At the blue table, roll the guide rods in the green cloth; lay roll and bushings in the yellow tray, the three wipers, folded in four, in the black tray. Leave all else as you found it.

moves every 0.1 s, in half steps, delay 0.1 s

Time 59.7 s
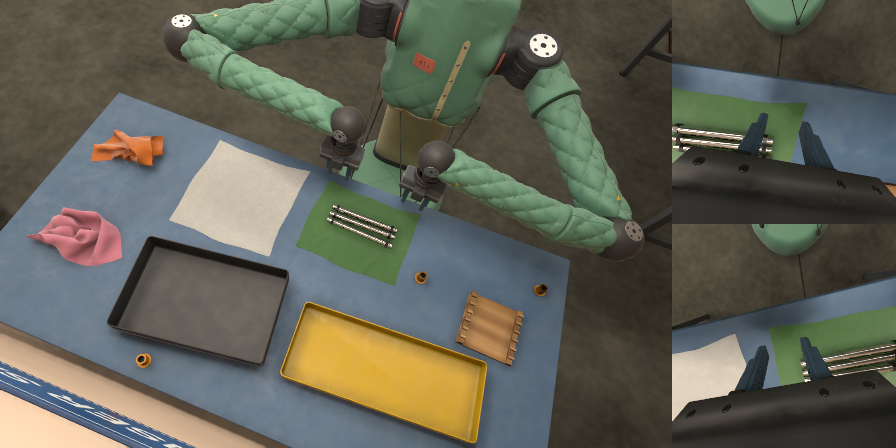C563 R525759419500600499593500464045e419705487 L578759398500600500591500458045e697724363

L508498504500490500500
R504498502 L504498502
L502498502
hold
hold
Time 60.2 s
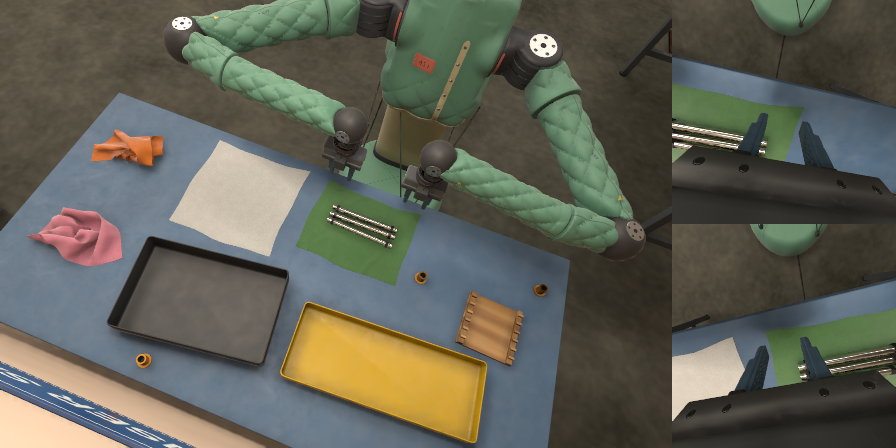C563 R526760419500600500593500464045e420705485 L580760399500600500593500464045e698724363

hold
hold
L500498502
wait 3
R502504500 L502502502
R502512500 L502510502
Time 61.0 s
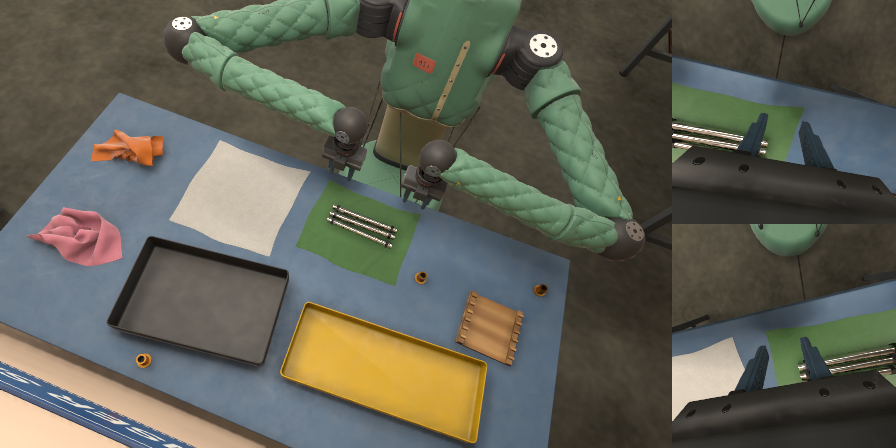C563 R526760419500600500593500464045e420705485 L579760399500600500593500464045e698724363

R502524500 L502524500
R502532500 L502534498
R502538500 L502540498
R502538500502502500500 L502538500
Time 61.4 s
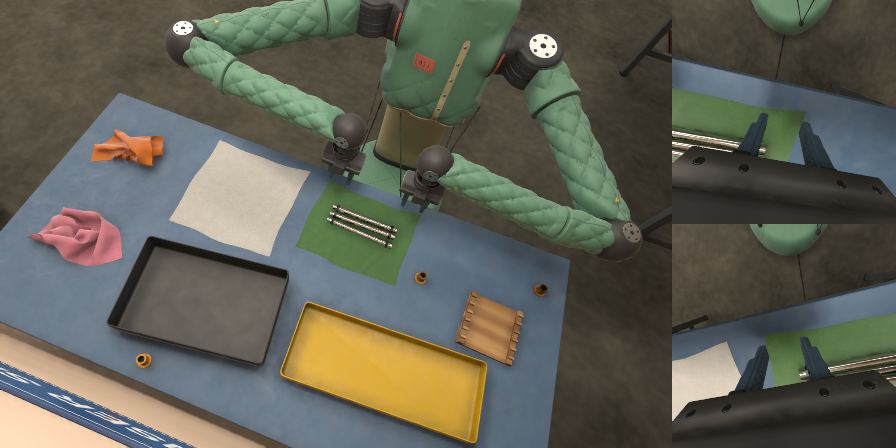C563 R526766419500600500593500464045e420708485 L579766399500600500593500464045e698727364

R502532500 L502532500
R502526500500500500500 L502526500
R502516500 L502516500
R502508500 L502508500
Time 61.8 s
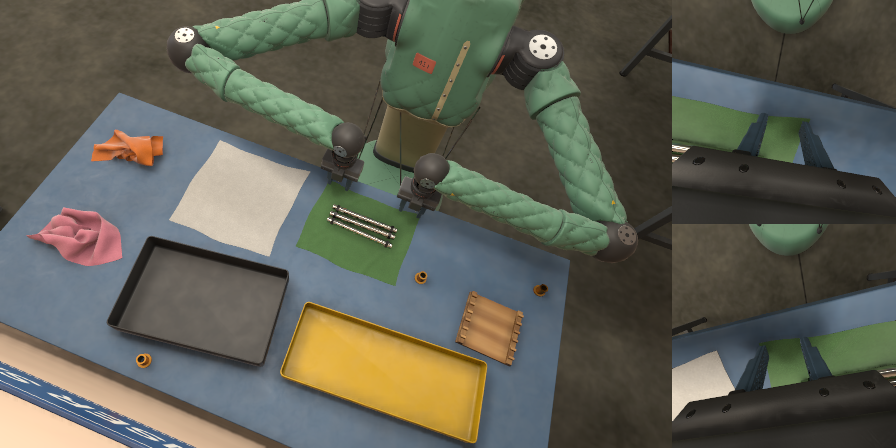C563 R526773419500600501593500464045e420712485 L579773398500600500593500464045e699732365

hold
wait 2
R502498502 L502498502
R502500502 L502500502
R502502502 L502502502
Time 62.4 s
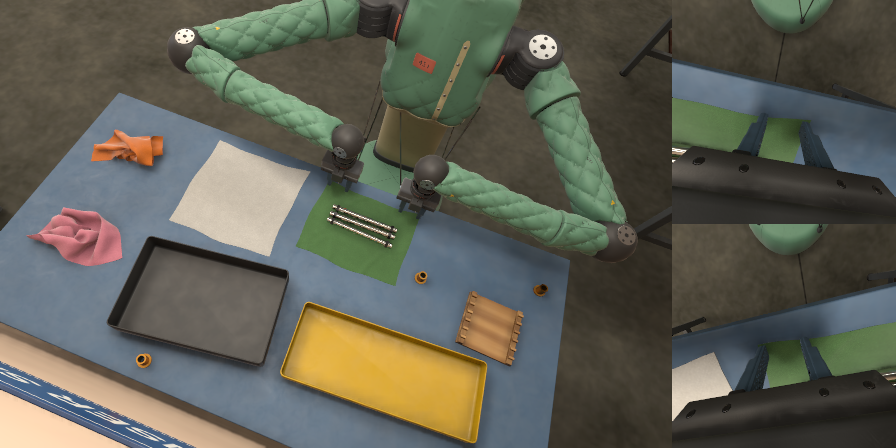C563 R526774419500600500593500464045e420713485 L580774398500600500593500464045e700732365

R502504502 L502504500
L502504500
R502504500 L502504502
hold
